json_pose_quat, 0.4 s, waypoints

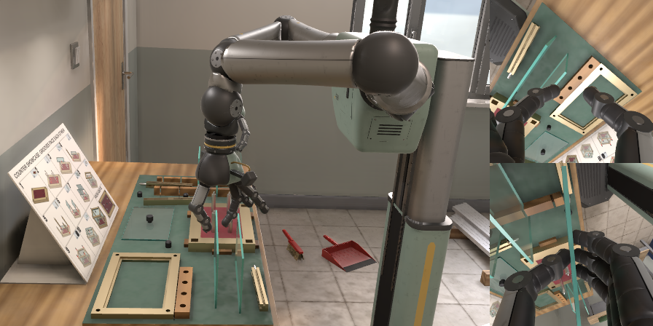R 391 -259 179, -19 38 -90, -96 11 25, 0, tips 0 -8 144, 23 8 146, 0 8 146, -23 8 146. L 457 385 219, 0 -1 -100, 82 57 0, 26, tips 0 23 145, 23 -102 129, 0 -21 146, -23 -99 132. Base. Camera 479 1323 656, -7 -95 -32, -100 6 5
{"right": {"position": [0.391, -0.259, 0.179], "rotation": [0.051, -0.630, 0.745, 0.213], "gripper": 0.000, "thumb": [0.000, -0.008, 0.144], "index": [0.023, 0.008, 0.146], "middle": [0.000, 0.008, 0.146], "ring": [-0.023, 0.008, 0.146]}, "left": {"position": [0.457, 0.385, 0.219], "rotation": [0.003, 0.464, 0.886, -0.002], "gripper": 0.026, "thumb": [0.000, 0.023, 0.145], "index": [0.023, -0.102, 0.129], "middle": [0.000, -0.021, 0.146], "ring": [-0.023, -0.099, 0.132]}, "base": [0.000, 0.000, 0.000]}

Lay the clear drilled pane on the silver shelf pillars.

{"right": {"position": [0.398, -0.202, 0.179], "rotation": [0.123, -0.504, 0.756, 0.400], "thumb": [0.000, 0.012, 0.133], "index": [0.023, -0.003, 0.141], "middle": [0.000, -0.003, 0.141], "ring": [-0.023, -0.003, 0.141]}, "left": {"thumb": [0.000, 0.022, 0.145], "middle": [0.000, -0.022, 0.146], "ring": [-0.023, -0.103, 0.128]}}
